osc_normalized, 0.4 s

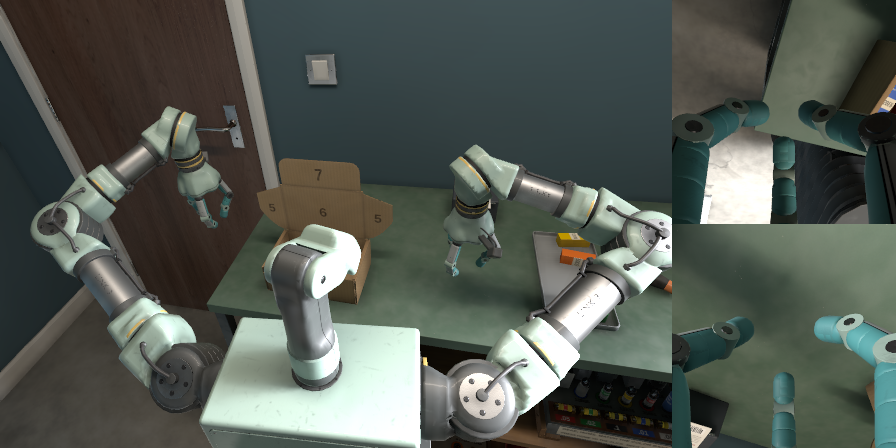R 402 -233 940, 12 -1 -99, 8 100 0, 51, tips 0 -33 146, 29 17 147, -29 17 146. L 464 345 994, 7 -4 -100, 67 -74 8, 26, tips 0 21 146, 18 -11 147, -18 -10 147. Base. Camera -300 -118 1580, 78 17 -61, 15 -99 -9

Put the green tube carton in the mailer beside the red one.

[-0.052, -0.593, -0.026, -0.007, -0.002, 0.036, 0.28, 0.000, 0.000, 0.000, 0.000, 0.000, 0.000, 0.000, 0.000, 0.000, -0.001, -0.003, 0.001, 0.000, 0.000, 0.000, 0.64, 0.000, 0.000, 0.000, 0.000, 0.000, 0.000, 0.000, 0.000, 0.000, 0.000, 0.000, 0.000]
